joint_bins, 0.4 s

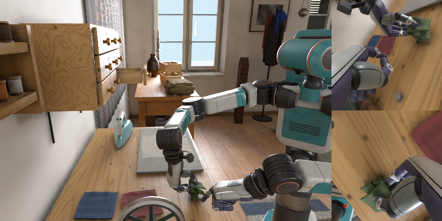R joints 84 42 -77 69 90 -100 50, 561 -259 53, -72 32 -62, 57 -25 -79, 14, tips 18 32 122, 21 62 123, 4 61 123, -12 63 119, -27 77 107. L joints 80 14 -68 66 91 -58 -39, 650 -99 89, 9 -13 -99, -17 97 -14, 0, tips 33 -78 94, 29 -110 116, 5 -29 74, -8 -26 69, -19 -28 64. Torso joints 288. Camera 1149 123 570, -72 -62 -31, -65 76 0

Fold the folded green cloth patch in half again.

125 139 125 154 93 162 141 35 128 128 128 128 128 128 128 128 128 128 128 128 128 128 128 128 128 128 128 128 128 128 0 128 128 128 128 128 128 128 128 128 128 128 128 128 128 128 128
